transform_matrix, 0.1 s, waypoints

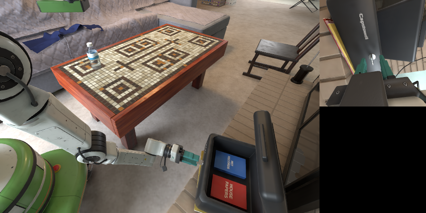R 809 87 371, 91 -41 0, 0 -1 100, 40. Camera 610 -238 1080, 5 70 -71, 100 -6 1
matrix: 0.411 -0.003 0.911 0.809 0.911 -0.009 -0.411 0.087 0.009 1.000 -0.001 0.371; gripper: 0.040

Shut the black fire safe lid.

matrix: 0.433 0.079 0.898 0.785 0.901 -0.042 -0.431 0.098 0.004 0.996 -0.089 0.406
